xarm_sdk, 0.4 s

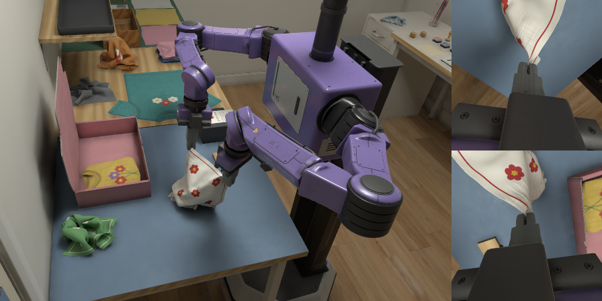R 410 -23 174, 13 17 -98, 99 -13 11, 2. L 347 146 174, 3 -16 -99, -86 -51 6, 2. Base. Camera 631 825 896, -28 -71 -64, -95 31 7
right.set_servo_cartesian([410.2, -22.8, 173.6, 173.9, -10.5, 83.7])
right.set_gripper_position(17)
left.set_servo_cartesian([346.6, 145.6, 174.1, 176.7, -8.8, -58.7])
left.set_gripper_position(17)
base.move(0.0, 0.0, 0.0)

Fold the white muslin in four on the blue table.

right.set_servo_cartesian([389.5, -20.8, 213.1, 172.5, -13.2, 87.2])
right.set_gripper_position(26)
left.set_servo_cartesian([353.4, 167.2, 212.7, 180.4, -13.1, -72.5])
left.set_gripper_position(24)
